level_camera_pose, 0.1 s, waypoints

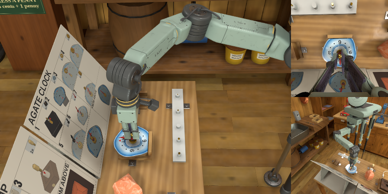R -83 820 615, 0 100 0, -7 0 -100, 10. Camera 899, -4 73 68, 100 5 0
R479705404500600500493500400010

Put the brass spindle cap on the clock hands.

R479707404500600500495500400006
